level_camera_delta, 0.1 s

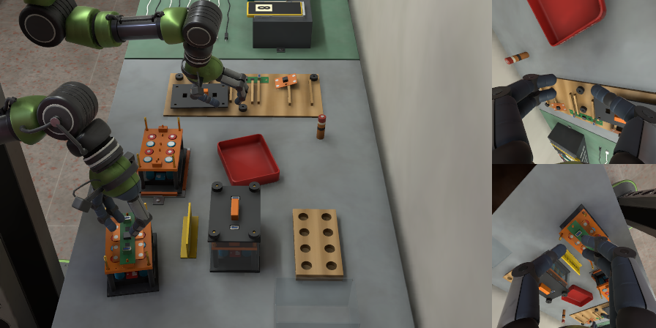R -214 832 730, 0 100 0, -86 0 51, 23, tips 0 -20 145, 12 19 147, -12 20 147. L -44 917 1184, 49 87 6, -85 46 26, 47, tips 0 33 134, 12 -32 134, -12 -32 134. Base. Camera 1004, 0 69 73, 100 0 0

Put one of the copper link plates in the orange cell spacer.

R500500500500500500501t500500500i500501500m500501500 L505512535483443501505t500503499i500498500m500498499 B500500500
